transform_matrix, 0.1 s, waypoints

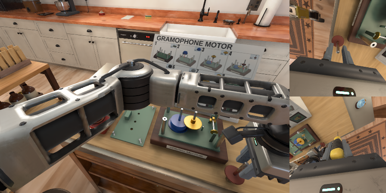R 403 -366 327, 2 -1 -100, -25 -97 1, 29. L 332 -167 105, 0 0 -100, 100 1 0, 28. Base. Head 18 41. Camera 120 26 461, 72 24 -66, 31 -95 0
right matrix: 0.968 -0.252 0.018 0.403 -0.252 -0.968 -0.010 -0.366 0.020 0.005 -1.000 0.327; gripper: 0.029
left matrix: -0.015 1.000 0.002 0.332 1.000 0.015 -0.002 -0.167 -0.002 0.002 -1.000 0.105; gripper: 0.028
base: 0.000 0.000 0.000
head: 0.317 0.715

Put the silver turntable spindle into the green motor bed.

right matrix: 0.968 -0.249 0.018 0.403 -0.248 -0.969 -0.011 -0.366 0.021 0.006 -1.000 0.328; gripper: 0.019
left matrix: -0.016 1.000 -0.003 0.332 1.000 0.016 -0.001 -0.167 -0.001 -0.003 -1.000 0.086
head: 0.323 0.708
